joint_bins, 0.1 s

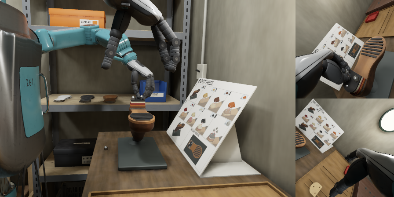R joints 68 72 -26 135 -102 102 -128, 387 -310 318, 0 0 -100, 100 0 0, 96, tips 15 -12 123, 21 106 124, 4 106 125. L joints 115 40 -111 116 70 -51 56, 484 99 200, -1 0 -100, -86 51 1, 8, tips 14 -33 124, 24 -56 126, 6 -56 125. Torso joints 344. Base. Camera 308 -702 314, 24 96 -15, 97 -24 2

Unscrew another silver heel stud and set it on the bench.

129 127 128 128 128 129 128 255 128 128 128 128 128 128 128 128 128 129 116 129 129 123 99 174 0 128 128 128 128 128 128 128 128 128 127 128 128 128
